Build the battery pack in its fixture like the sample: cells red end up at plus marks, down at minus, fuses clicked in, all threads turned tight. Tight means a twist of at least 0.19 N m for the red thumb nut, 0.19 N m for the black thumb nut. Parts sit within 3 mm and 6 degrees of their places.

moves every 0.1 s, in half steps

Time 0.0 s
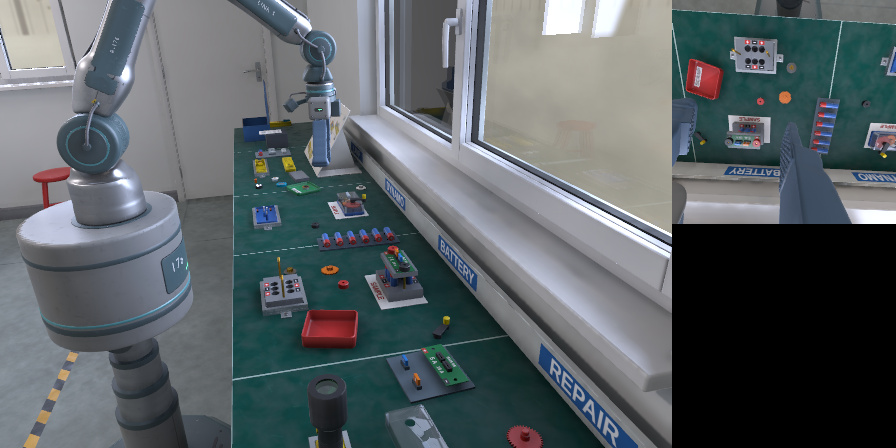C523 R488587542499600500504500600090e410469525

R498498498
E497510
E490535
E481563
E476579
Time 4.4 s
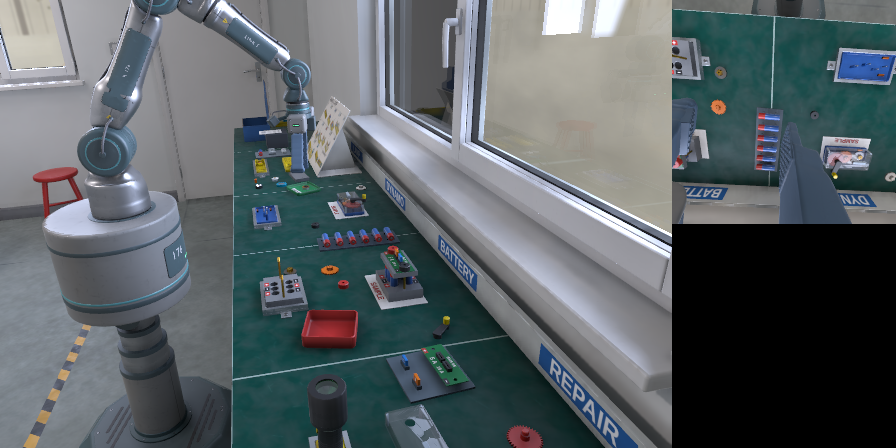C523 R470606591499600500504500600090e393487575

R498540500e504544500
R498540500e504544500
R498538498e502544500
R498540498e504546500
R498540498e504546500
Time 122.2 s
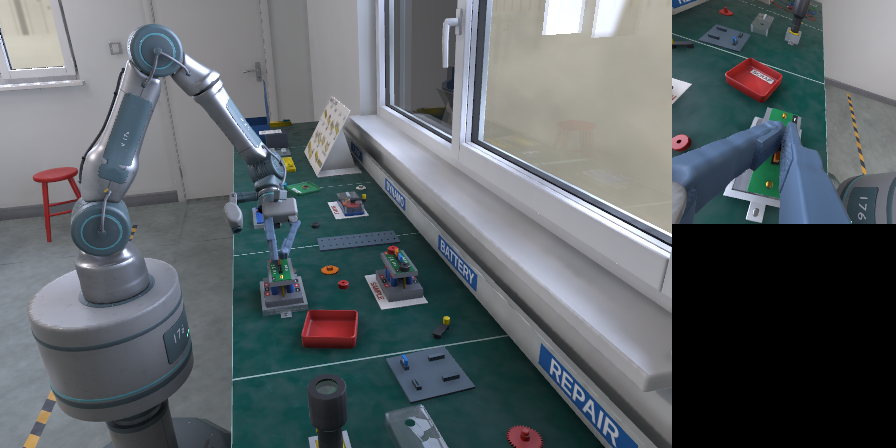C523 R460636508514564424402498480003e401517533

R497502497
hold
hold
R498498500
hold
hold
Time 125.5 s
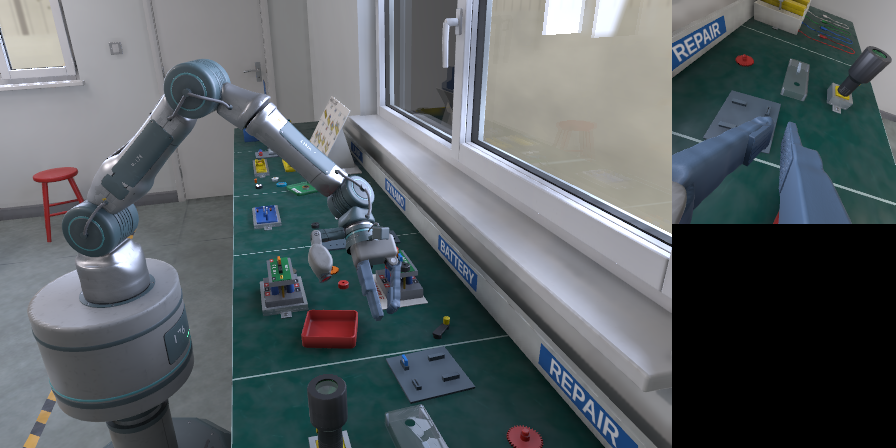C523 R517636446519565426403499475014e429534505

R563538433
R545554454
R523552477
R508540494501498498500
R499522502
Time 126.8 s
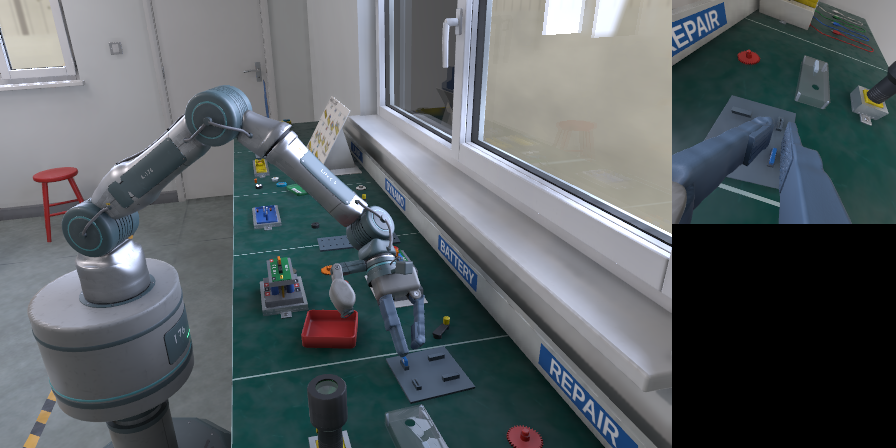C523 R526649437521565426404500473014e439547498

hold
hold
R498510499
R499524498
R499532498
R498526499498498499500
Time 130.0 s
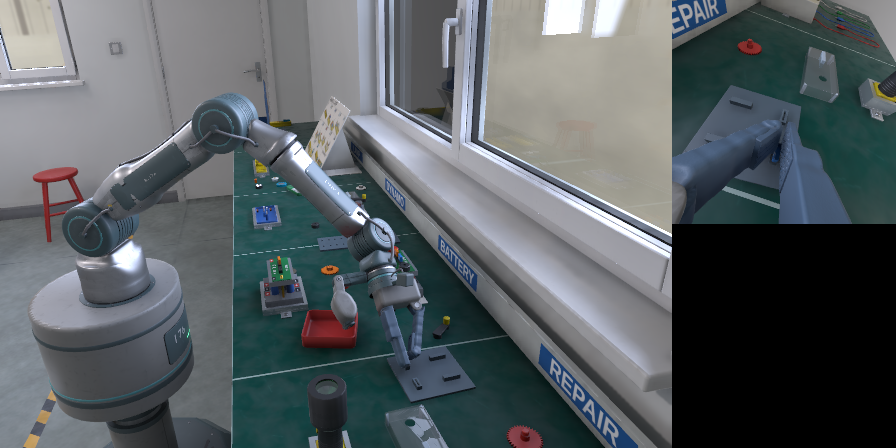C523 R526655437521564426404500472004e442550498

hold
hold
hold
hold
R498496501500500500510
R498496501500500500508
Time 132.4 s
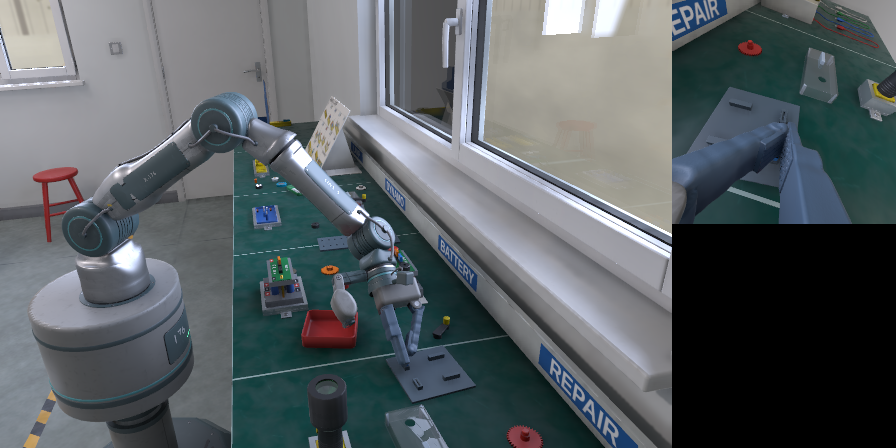C523 R526655438521564426404500472000e441550498

hold
hold
hold
hold
R498496501
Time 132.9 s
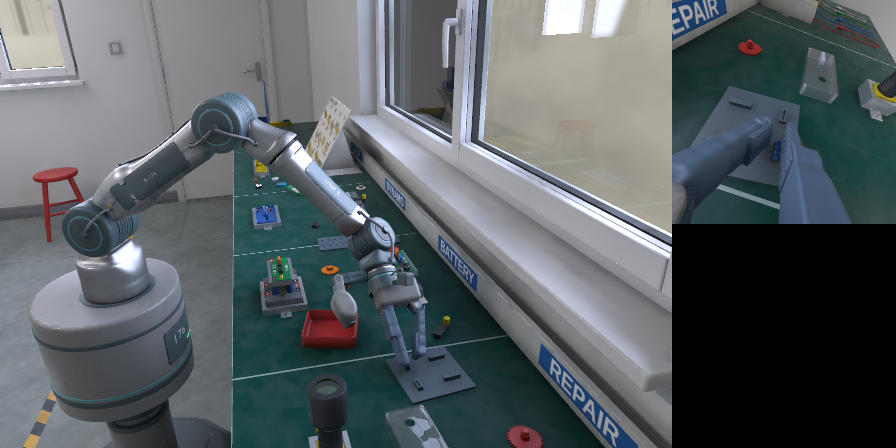C523 R526655437521564426404500472014e442550498

hold
hold
R501498498501498498500
R501500496501496498500
R499500498500496500500
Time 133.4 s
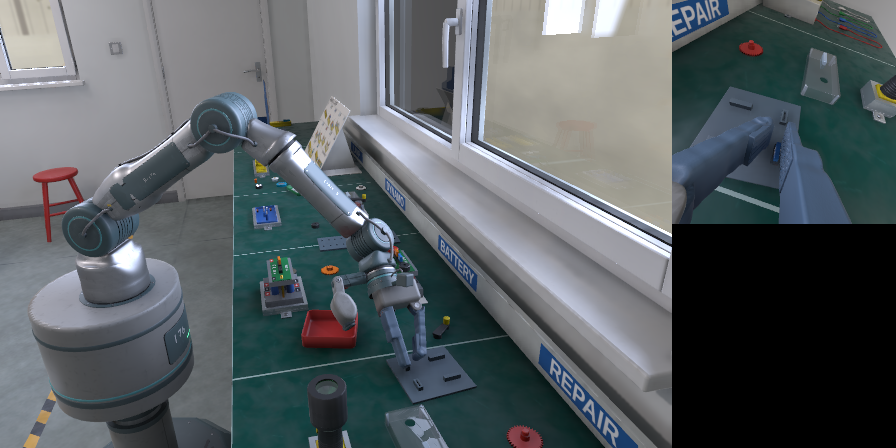C523 R526655437522564427404500471014e441550498

R500498500
hold
hold
hold
hold
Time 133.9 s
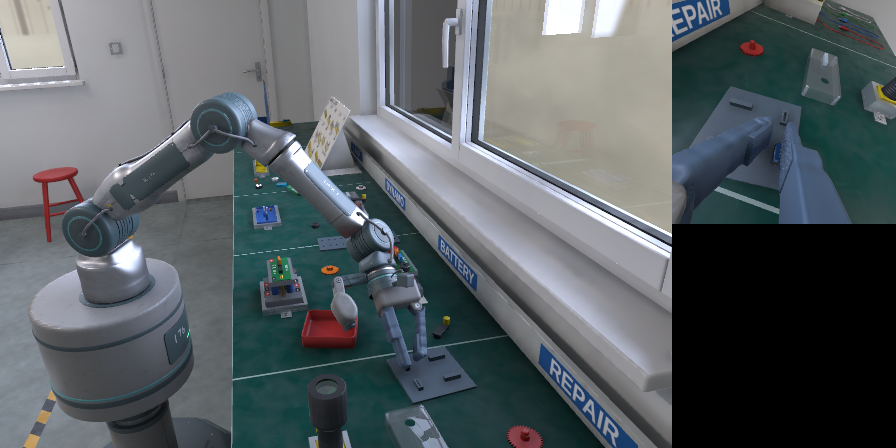C523 R527655437523564427405500470014e441550497

hold
R498498501498500499486
hold
hold
hold
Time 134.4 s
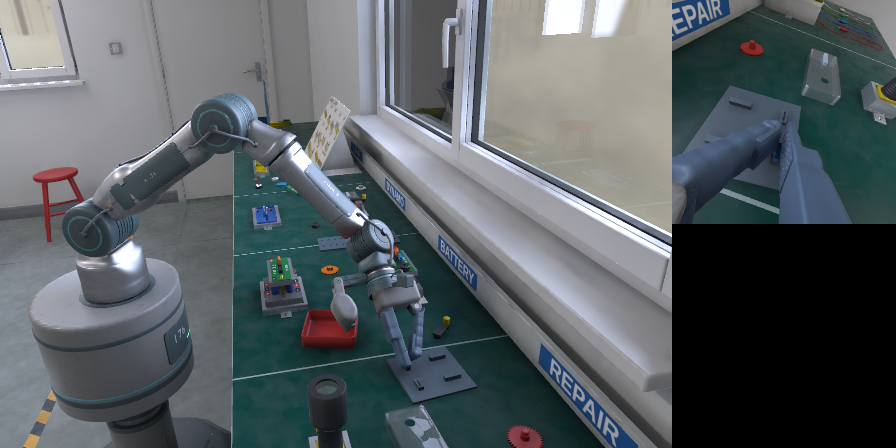C523 R527655437523564427405500470004e442550498

hold
hold
hold
hold
R498488501
R498478501
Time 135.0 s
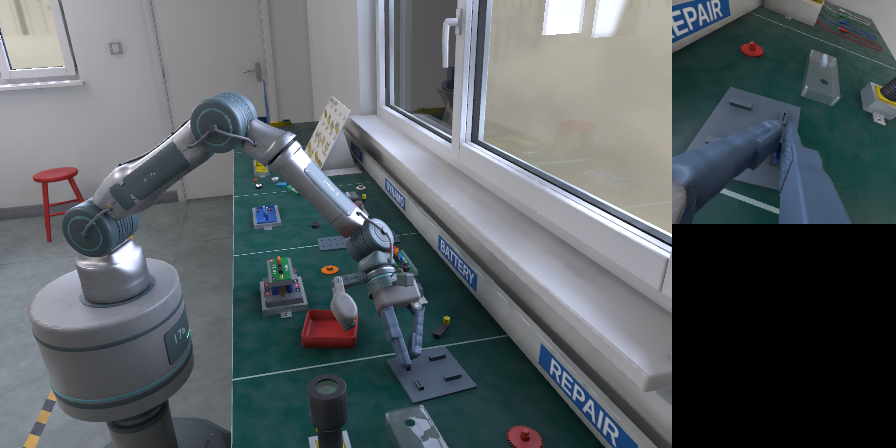C523 R527654437523564426405500470004e441550498

R498474501
R498478501
hold
hold
hold
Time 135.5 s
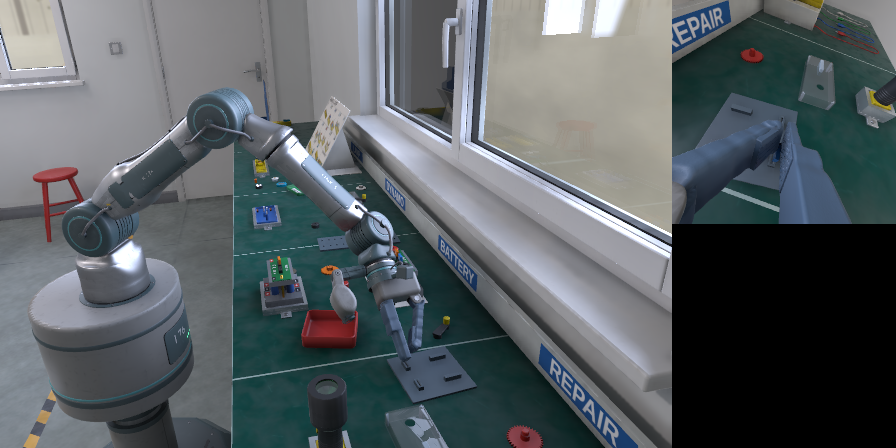C523 R527651437523564427405500470004e440548498

R492484514
R482470532
R471452556502502501500
R464440571
R457430583501504502500
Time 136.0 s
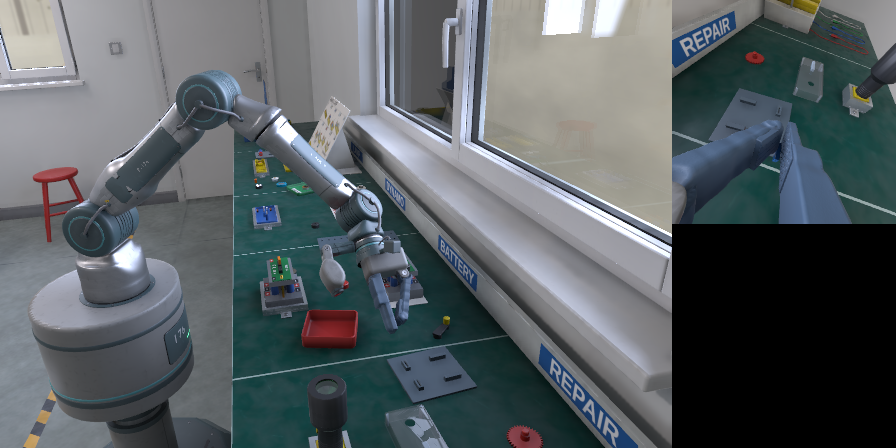C523 R521641449522564427404500471004e434539504

R451426590501506502500
R444430594
R436436594501504502500
R427446592501504504500
R420456590503506505500
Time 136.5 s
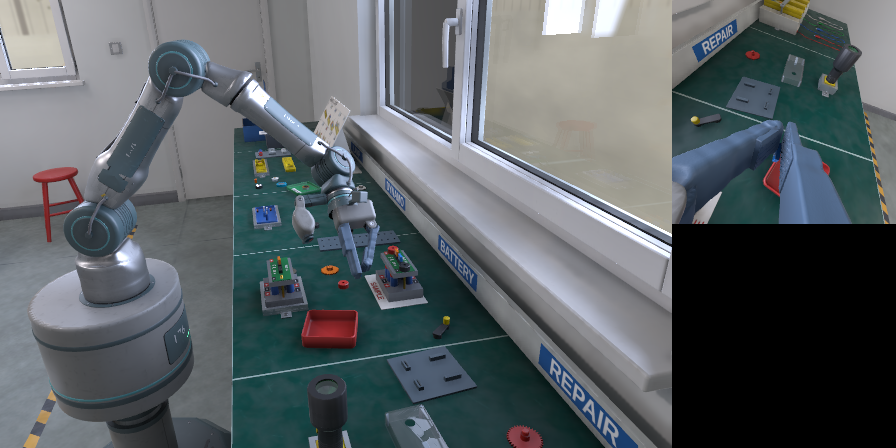C523 R506626470519565426404499474004e418525515

R410468587501506504500
R403476584501504504500
R398486579498504506500
R392494570498506506500
R387502562498506506500
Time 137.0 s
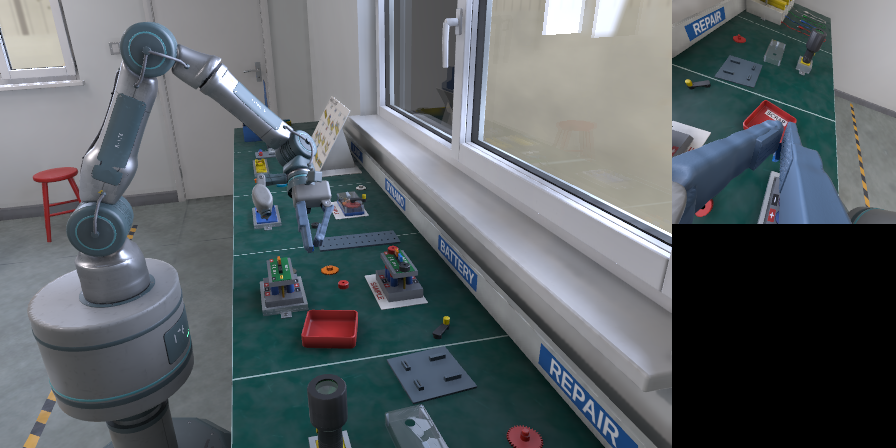C523 R482620491515565425403496477004e402516524

R387510556498504506500
R407530545498504506500
R433548531499504504500
R465554515
R486544504
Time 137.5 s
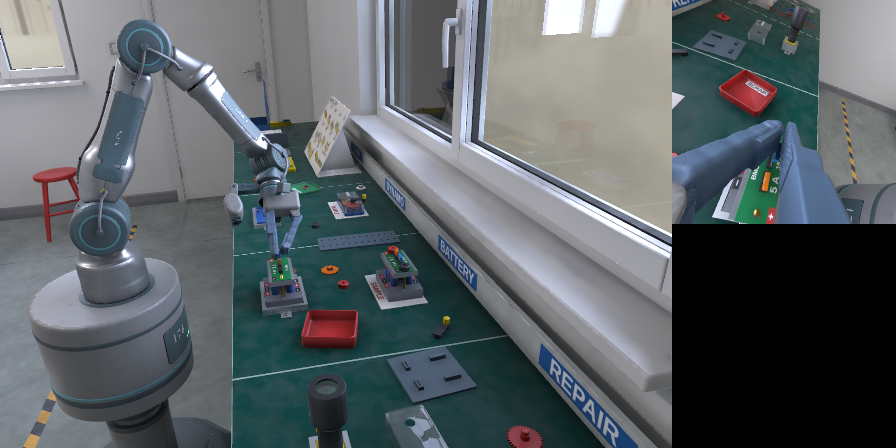C523 R461630501511563423402492480004e397514529

R496524501
hold
hold
hold
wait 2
R499498498
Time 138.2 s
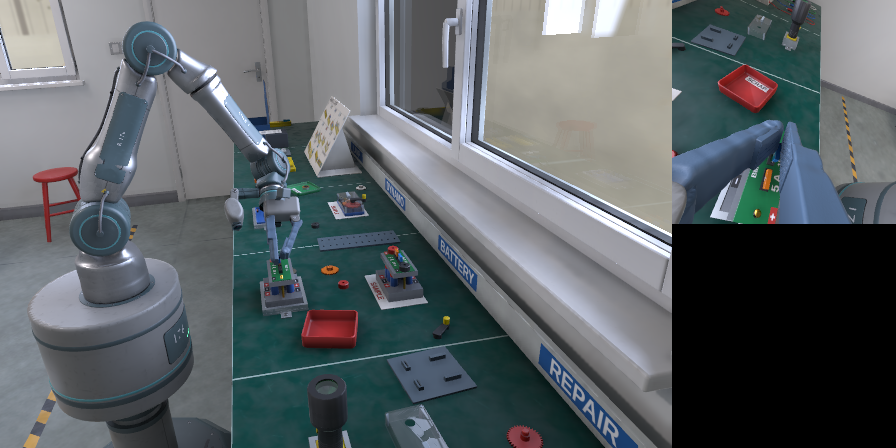C523 R461632502511564424402492480004e399515529

R499498496
hold
hold
hold
R498500499499500496500
R498504501498502491500
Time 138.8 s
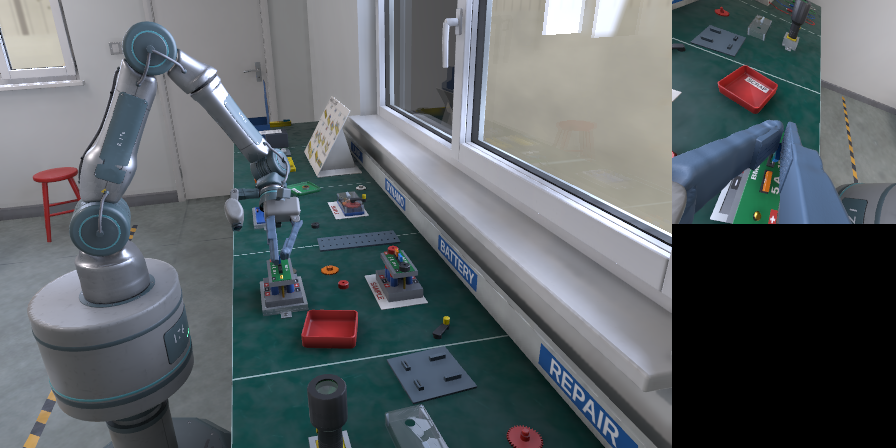C523 R461632501511563424402493480004e399516529

R496506501499502489500
R498506500
R498506498
R498506498
R498506500
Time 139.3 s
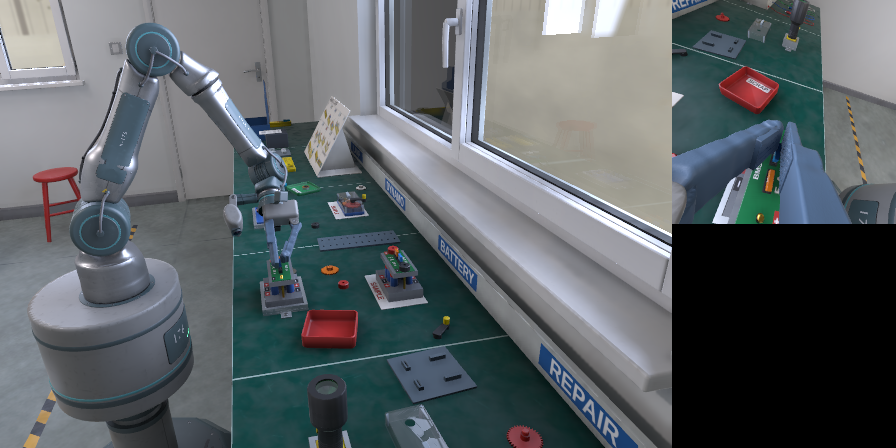C523 R461634501514562423402498481004e401516530

R498506500
R500510500
R500512498
R500514498
R498514498
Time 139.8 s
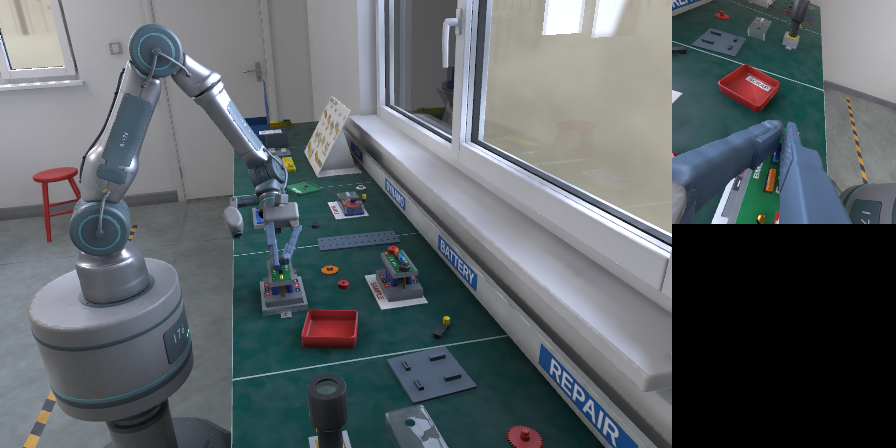C523 R461636501514562423402498481004e402517531

hold
R498504498
R500500498
R498496498
hold
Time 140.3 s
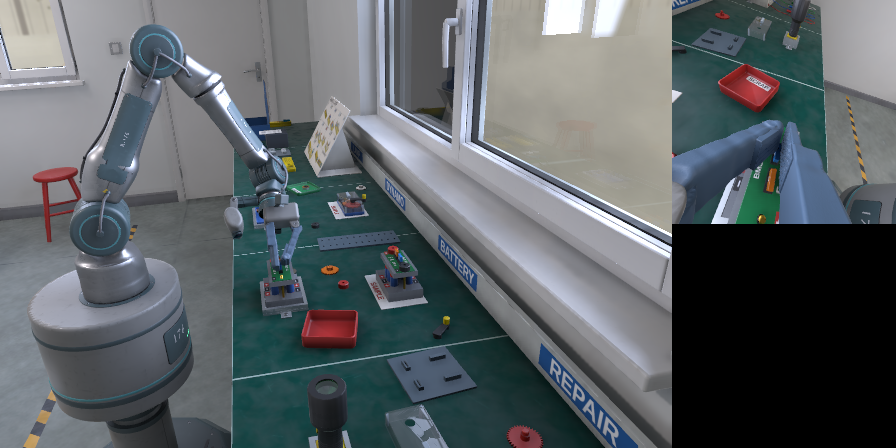C523 R461636501514562423402497481004e402517531

hold
hold
R498498500500500500510
R498498500500500500508
hold
hold
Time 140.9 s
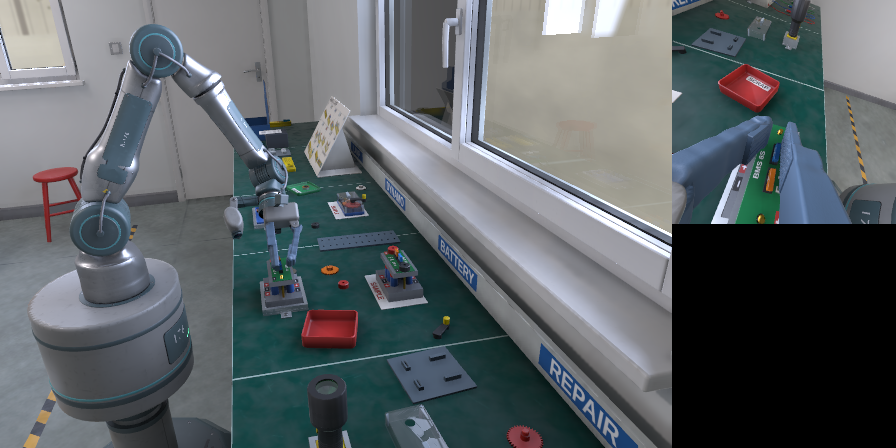C523 R461636501513562423402498481014e402517531

hold
hold
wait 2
R498478500
R498460500502500500503
R509454506511498504500
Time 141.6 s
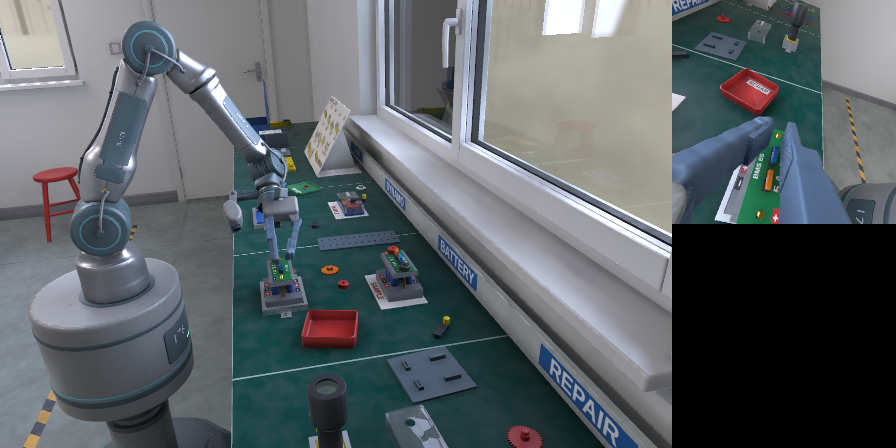C523 R461631502513564424402497481016e399515530

R525460516522496511508
R547478529537492517500
R561496538550488521505
R567502542556486522500
R568504545557484520506
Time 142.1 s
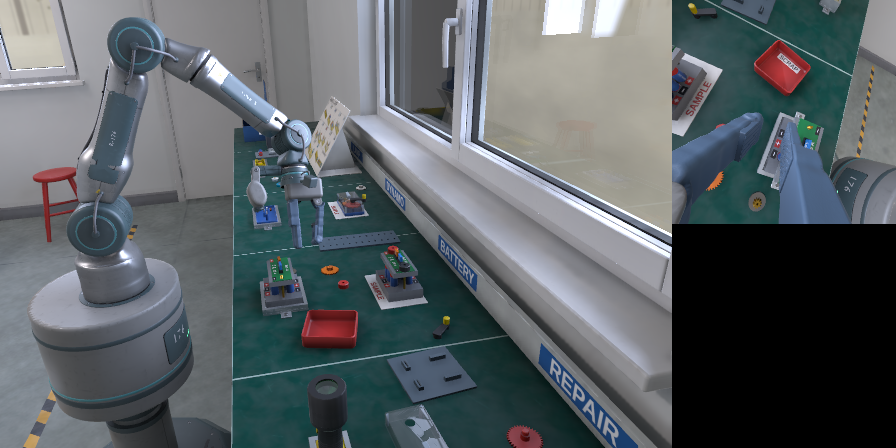C523 R475628511505589455405490469031e396513523

R566506547557482518500
R564514544556482515500
R556544537549484512503
R540576527536488508500
R521592517522494504500
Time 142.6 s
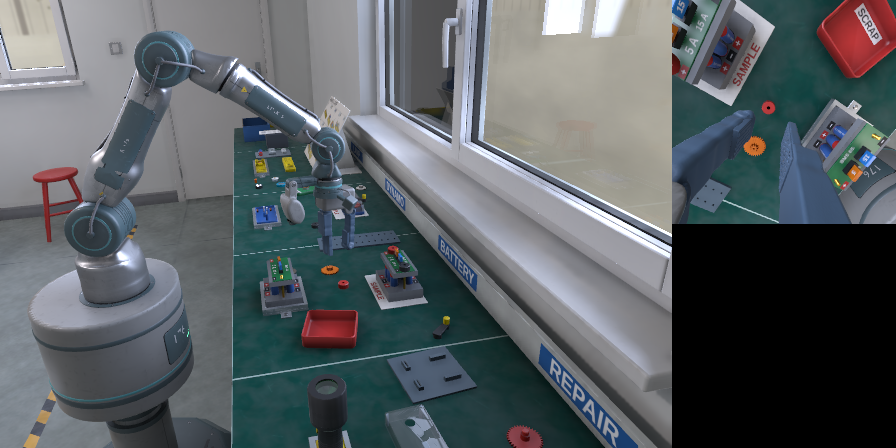C523 R489637520497600493411494455036e411520518

R506588510511498501500
R498570504
R497548501
R496524498
hold
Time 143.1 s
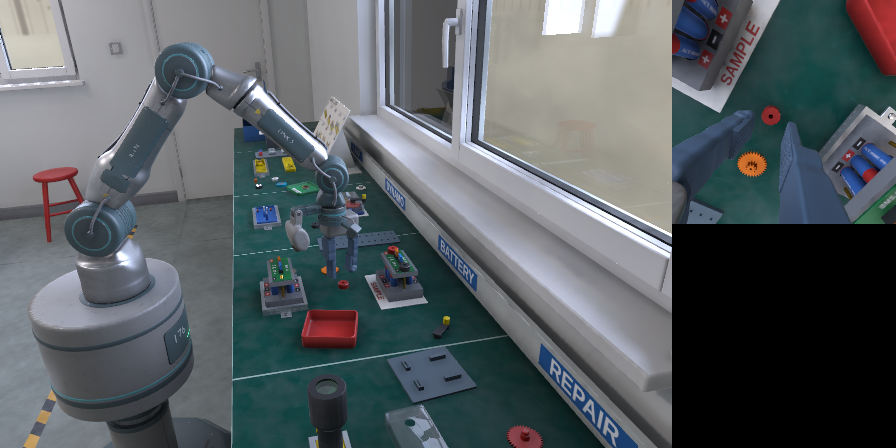C523 R490653521496600498412496454036e420526518

hold
hold
R502514501
R505530503
R505536503
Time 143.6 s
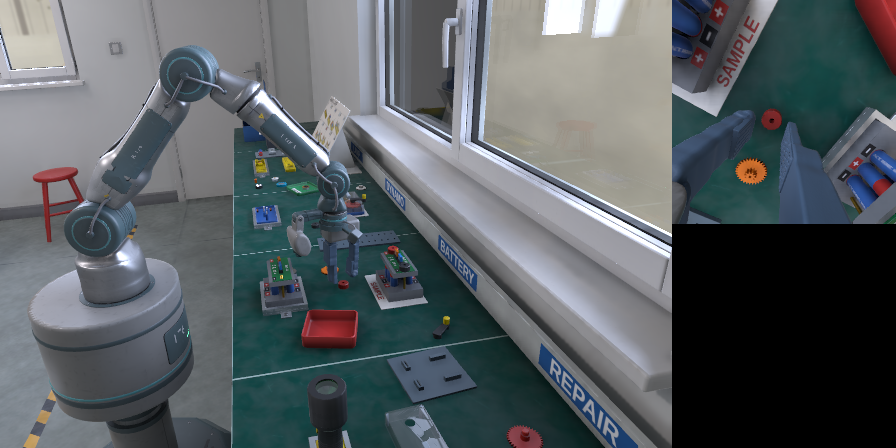C523 R491658522496600498412495454036e422528518

R502530501
R502518501
R504506502
hold
hold
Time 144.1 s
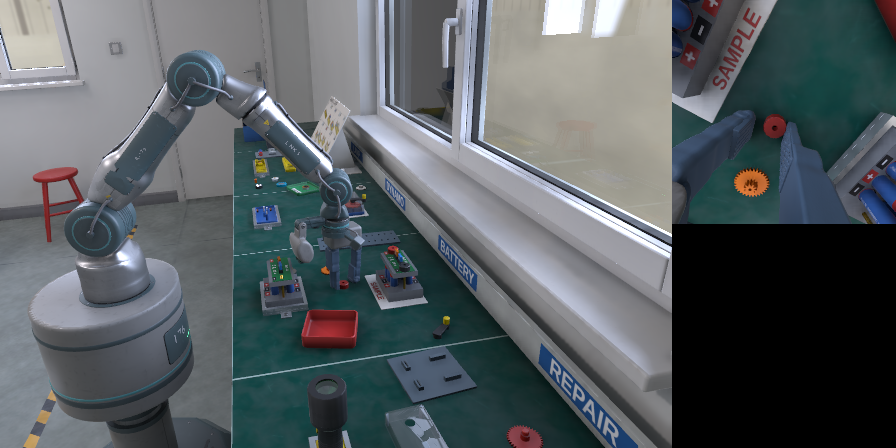C523 R492661522496600498412496454036e425530518

R499498502500500500478
hold
hold
R498498499
hold
hold
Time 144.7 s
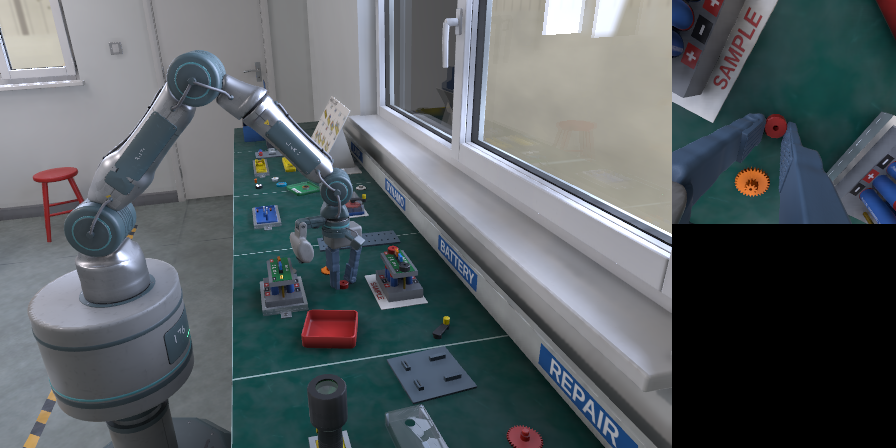C523 R492661522496600498412495454024e425531518

R498480499
R498458499
R496426500
R491406500500498500500
R475392501500492500500
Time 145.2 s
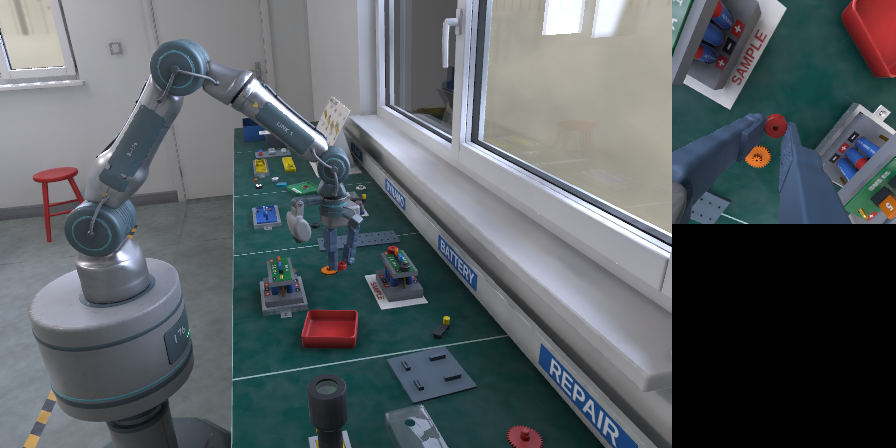C523 R491645522496600498412496453024e418525518

R454392501502486501500
R424410501502480501500
R401438502499474502500
R385468502499468502500
R380488502500466503500
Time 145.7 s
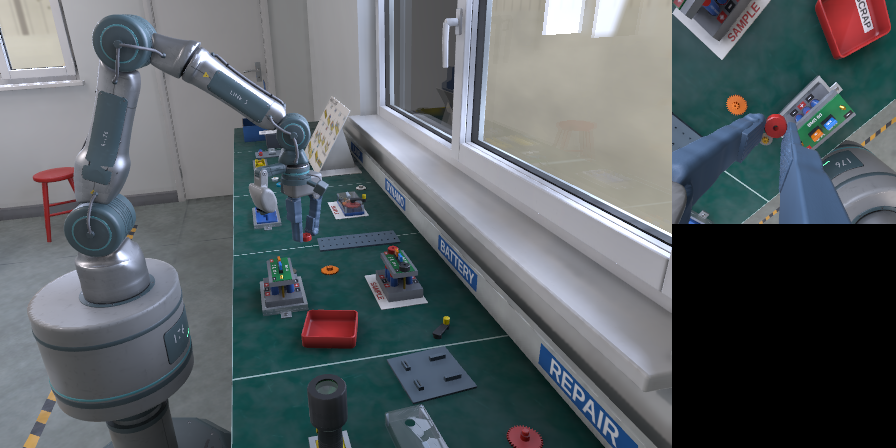C523 R468628522497600497425496434024e393512517

R388504501500468503500
R405512502500474503500
R441524502500484503500
R474530501
R494522500500498500500
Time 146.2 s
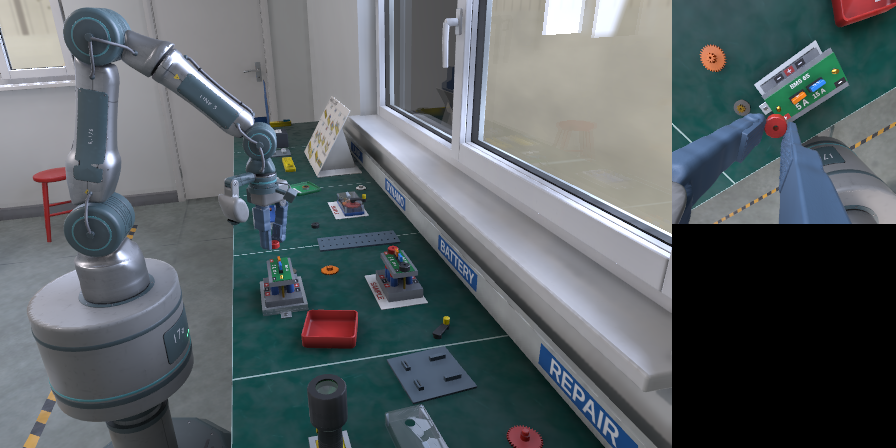C523 R452634523496600497437495423024e381508516

hold
hold
R497498500500500500500
R500500500
R506508495
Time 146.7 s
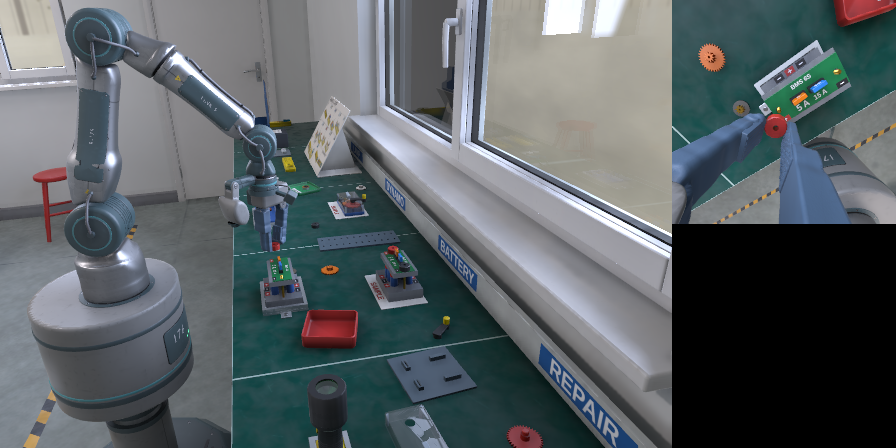C523 R452634523497600497437496423024e381508516

R510516490500498500500
R508520491
R503516495
R499508496
hold
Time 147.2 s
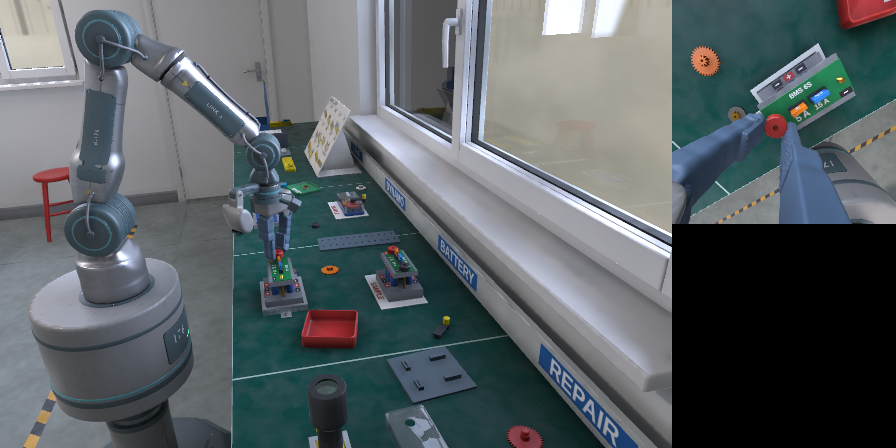C523 R453638521496600497438495422024e386509516

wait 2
R498500501
R498502501
R498504501
R497504500
R497504500
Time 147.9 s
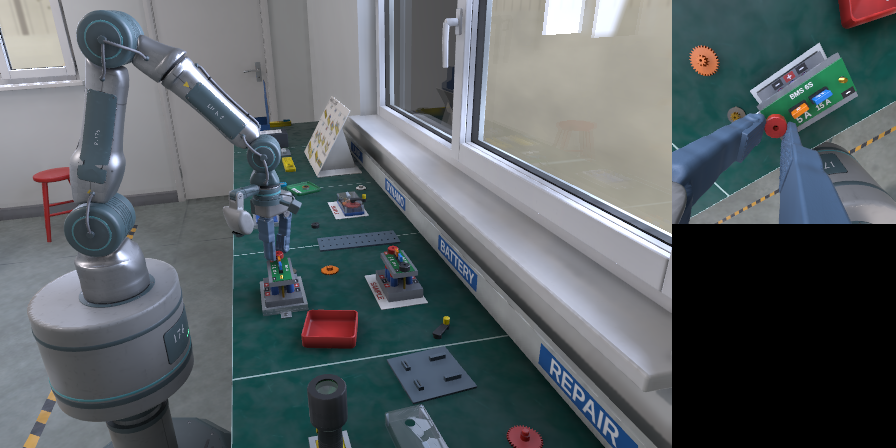C523 R454639521497600497438495422024e386510516

R499504498
hold
hold
R497500500
hold
hold
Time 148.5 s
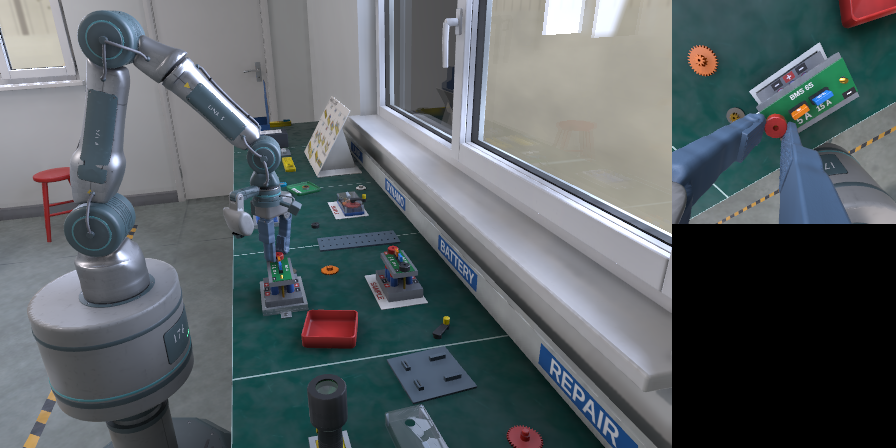C523 R454640521497600497438495422024e387510516

R497500505500540500500
R498500510500580500500
R499500513501598501500
R501500513502598501500
R503500512503600499500
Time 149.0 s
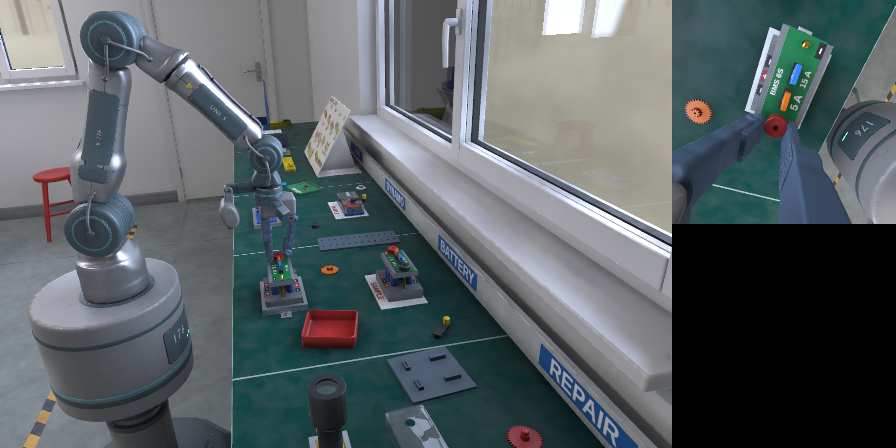C523 R454640524495600499402495482024e388510517

R503500511502600499500
R505500510502600500500
R507500507502592500510
R504500505502558499507
R501500502502524499500
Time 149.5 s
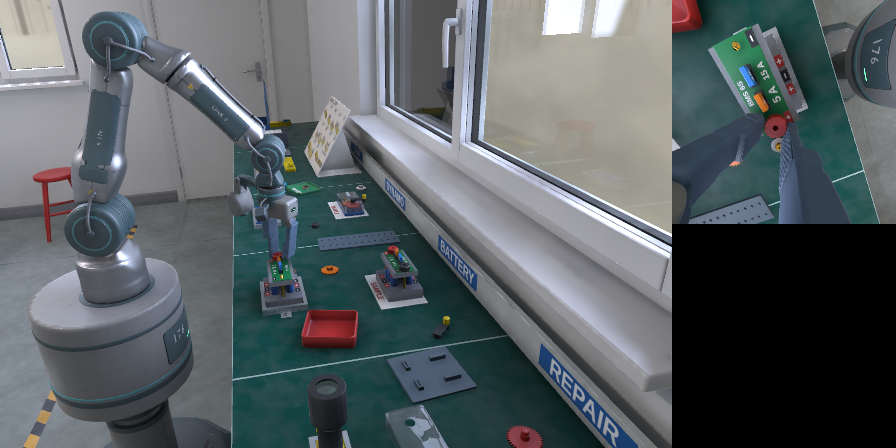C523 R455640526496600503414495551031e389510517

R498500501
R497498499500492500500
R492496498500454504500
R485494497501414506500
R485496491501392506500
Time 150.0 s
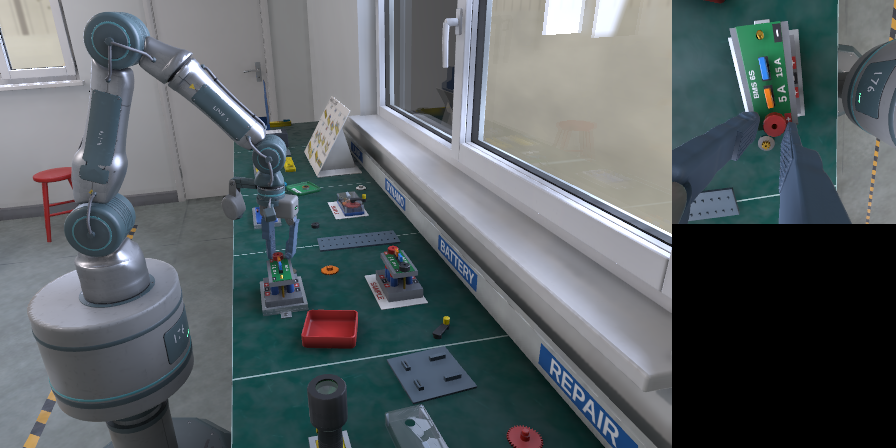C523 R454640525492600501401492512031e389511517

R487498487499388502500
R492498484498390500500
R495498483498390500500
R500498483498388499500
R501498484500396500489
